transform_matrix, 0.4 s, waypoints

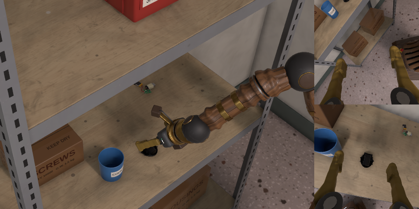R 546 -358 781, 49 -46 -74, -68 -73 0, 100. L 405 86 782, 21 -70 -68, -98 -11 -18, 100. Camera 567 597 1953, -1 -68 -74, -100 -4 6
right matrix: 0.545 -0.683 0.486 0.546 -0.507 -0.730 -0.458 -0.358 0.668 0.004 -0.744 0.781; gripper: 0.100
left matrix: -0.054 -0.977 0.206 0.405 -0.701 -0.110 -0.705 0.086 0.711 -0.182 -0.679 0.782; gripper: 0.100

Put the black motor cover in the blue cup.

right matrix: 0.551 -0.707 0.444 0.569 -0.551 -0.707 -0.444 -0.381 0.628 0.000 -0.779 0.730; gripper: 0.075
left matrix: -0.054 -0.977 0.207 0.405 -0.701 -0.111 -0.704 0.086 0.711 -0.183 -0.679 0.782
